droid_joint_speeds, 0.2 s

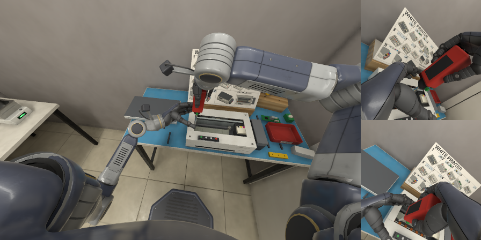R joints 18 106 -76 104 72 -97 84, 451 -4 1107, 0 1 -100, 100 0 0, 36, tips 14 20 124, 21 72 125, 3 72 126, -13 70 121, -28 67 109. L joints 82 19 -93 113 81 -43 33, 434 -2 1036, -6 -100 -6, -100 6 1, 96, tips 15 12 123, 21 -106 124, 4 -106 125, -12 -107 122, -28 -104 102. Torso joints 575. Base. Camera 107 10 1428, 59 9 -80, 15 -99 0

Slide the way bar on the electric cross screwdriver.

[0.01, 0.00, 0.00, 0.00, 0.00, 0.00, 0.00, 0.77, 0.009, 0.000, 0.000, 0.000, 0.000, 0.000, 0.000, 0.000, 0.000, 0.000, 0.000, 0.000, 0.000, 0.000, 0.000, 0.29, -0.02, -0.29, 0.10, -0.05, 0.00, 0.02, 0.00, 0.000, 0.000, 0.000, 0.000, 0.000, 0.000, 0.000, 0.000, 0.000, 0.000, 0.000, 0.000, 0.000, 0.000, 0.000, 0.000, 0.000, 0.000, 0.00]
